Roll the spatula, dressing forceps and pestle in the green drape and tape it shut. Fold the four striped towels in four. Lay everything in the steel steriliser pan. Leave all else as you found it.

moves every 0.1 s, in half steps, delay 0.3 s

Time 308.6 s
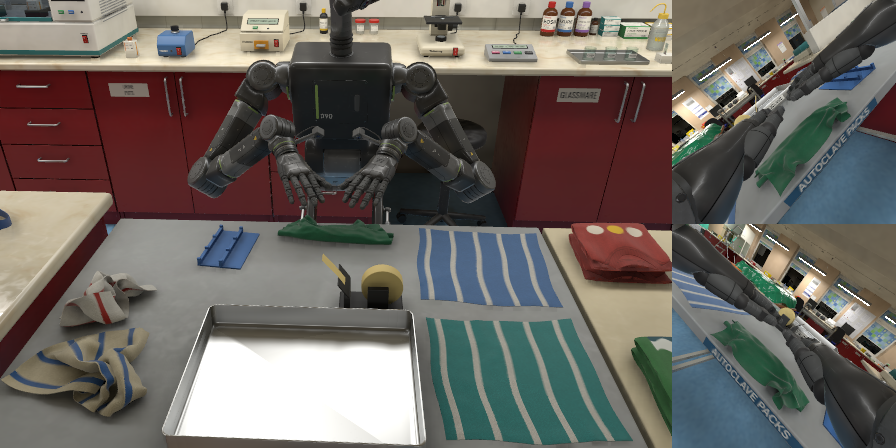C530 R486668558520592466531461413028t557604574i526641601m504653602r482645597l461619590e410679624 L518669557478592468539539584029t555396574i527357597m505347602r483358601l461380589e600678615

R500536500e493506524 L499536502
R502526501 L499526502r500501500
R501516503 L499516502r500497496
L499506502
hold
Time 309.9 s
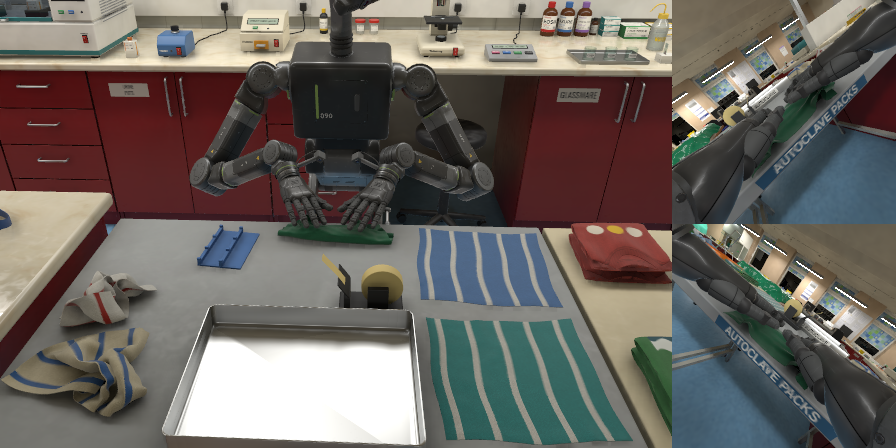C530 R487683558521590463530458414028t557604574i526641601m504653602r482645597l461619590e408684635 L517683557476591465538541583029t555396574i527357597m505347602r483358601l461380588e602684626

L499502502
L499502502
R501500503 L499502502
hold
R501500503 L501502503
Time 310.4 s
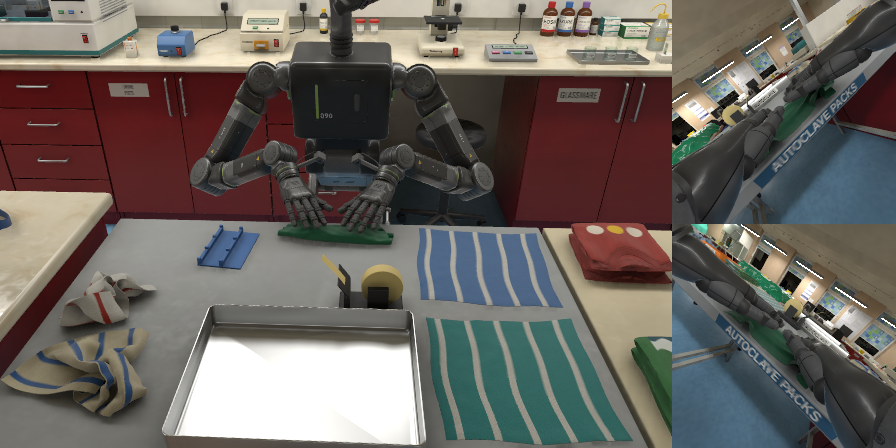C530 R487683558521590463530458414028t557604574i526641601m504653602r482645597l461619590e408684635 L517684557476591465538541583029t555396574i527357597m505347602r483358601l461380589e602684627

R499500502
R499502502 L501502503
R500502500 L500502500
R501502498
R500500496 L499502497
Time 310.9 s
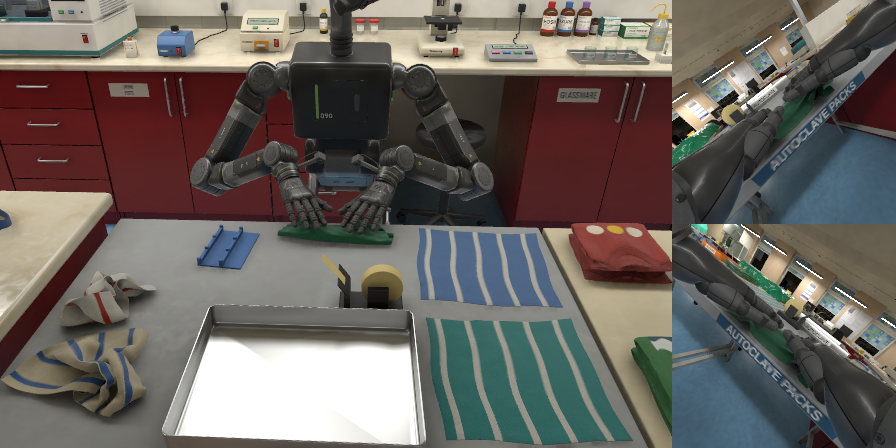C530 R487684559521590463530458414028t557604574i526641601m504653602r482645597l461619590e408684635 L517685557476591465538542583029t555396574i527357597m505347602r483358601l461380589e602684627

R499500495 L499502495
R500500493 L499502490r500501500
R499500490 L500502488r499497496
R500500488 L500502488
R498500487 L500502488r499495494
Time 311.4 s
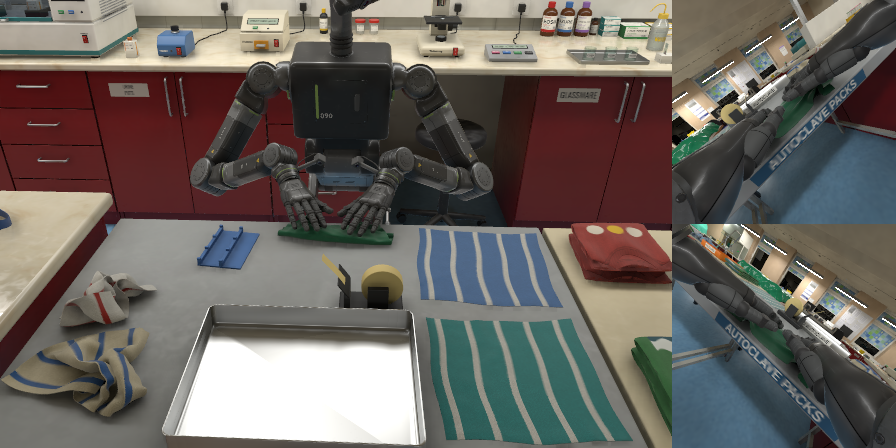C530 R487685557521591463530458414028t557604574i526641601m504653602r482645597l461619590e408684635 L517686556476591465538541583029t555396574i527357597m505347602r483358601l461380589e602684628

R498502487 L498502487
R498502487 L498502487r500501500
R500502488 L499502490r500501500
R500500488 L499500490r500501500
R500500488 L500502488r500495494
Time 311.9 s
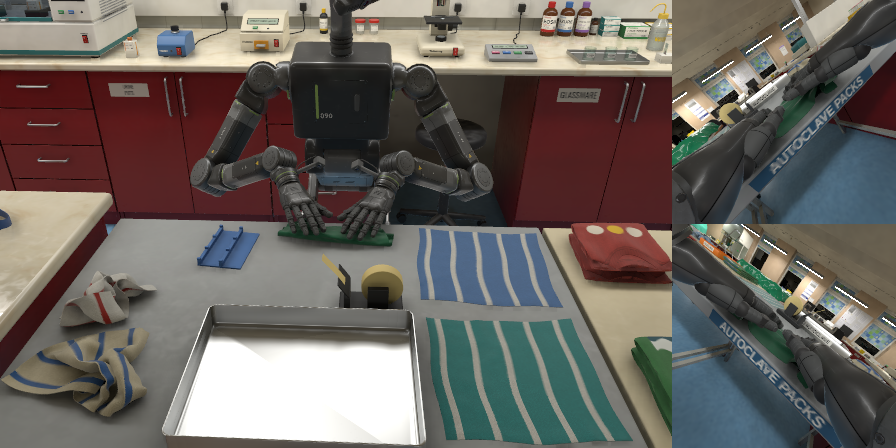C530 R486685554521591463530458414028t557604574i526641601m504653602r482645597l461619590e409684634 L517687552476591465538541583029t555396574i527357597m505347602r482357600l461379588e601684626

R500500488 L500502488r500495493
R500502488 L500500488r500495493
R500502488 L500498488r500501500
R500500488 L498500487l499498497
R500498488 L500502488r499497496
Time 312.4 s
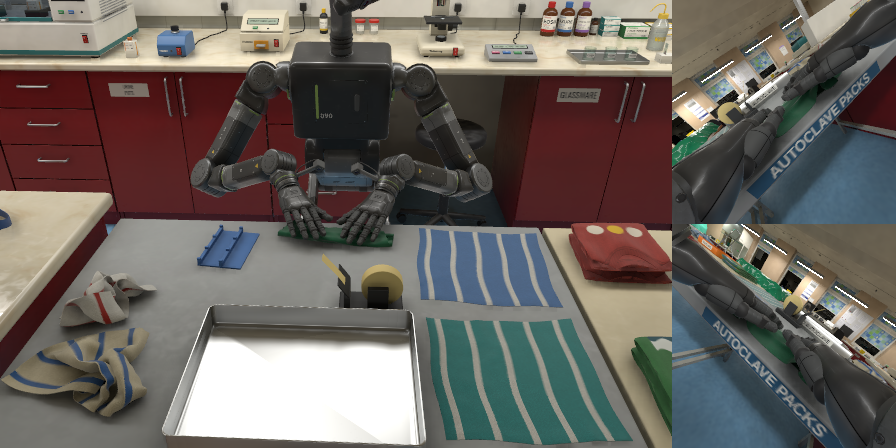C530 R486686551521591463530458414028t557604574i526641601m504653602r482645597l461619590e409683632 L517688549476591465538541583029t555396574i527357597m505347602r483357601l461379588e600684625

R498500487 L500502488
R500500488 L500502488
R500500488 L498500487
R500502488 L498500487
R500502488 L500502488r500497496
